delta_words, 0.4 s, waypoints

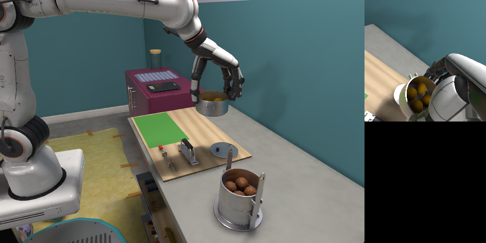R 101 256 701, 0 100 0, 90 0 43, 103, tips 22 5 177, 30 129 178, 6 128 178, -18 123 173, -39 126 155. Base. Camera 508, 0 45 89, 100 0 0

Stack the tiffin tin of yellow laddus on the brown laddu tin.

R right 22 down 2 near 101 ccw 14 close 15t501527499i499484500m500492500r500500500l501501500
